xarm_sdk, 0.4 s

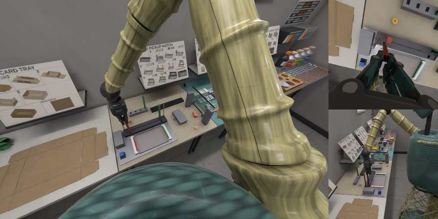R 573 151 212, -1 0 -100, 23 -97 0, 11. Base. Head -11 48. Camera 127 -15 762, 65 -13 -75, -19 -98 0
arm.set_servo_cartesian([572.8, 151.1, 212.1, 179.8, 0.6, 13.3])
arm.set_gripper_position(81)
base.move(0.0, 0.0, 0.0)
head.move(-11.0, 48.2)

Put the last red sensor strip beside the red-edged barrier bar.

arm.set_servo_cartesian([573.4, 152.7, 207.3, 179.8, 0.6, 13.3])
arm.set_gripper_position(0)
base.move(-0.1, 0.0, 0.0)
